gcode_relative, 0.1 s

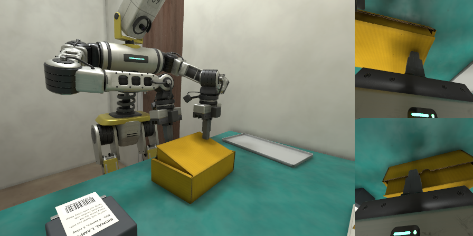R 403 -17 903, 17 3 -98, -16 99 0, 0. L 459 110 921, 0 0 -100, -16 99 0, 0. Base. Camera 906 -374 1129, -77 60 -22, 61 79 3

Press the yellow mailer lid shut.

T1 G91 G1 X-1.2 Y-0.1 Z0.4
T2 G91 G1 X-1.0 Y-0.2 Z-6.4
